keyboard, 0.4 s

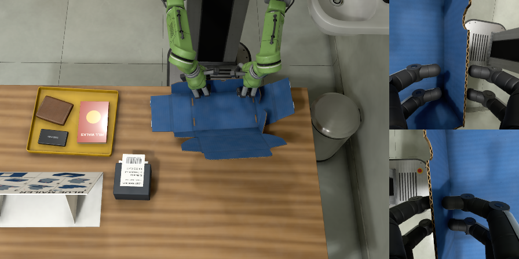R 105 1549 832, 36 93 0, 1 0 -100, 0, tips 18 -22 131, 18 -6 124, -18 -1 128, -18 -17 129. L 241 1540 857, -22 96 19, -7 -21 97, 33, tips 18 25 130, 18 -25 130, -18 -25 130, -18 25 130. Base. Camera 2399, 4 92 40, 100 -4 0

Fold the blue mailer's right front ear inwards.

R> thumb 0 0 -1 L> f7 s2
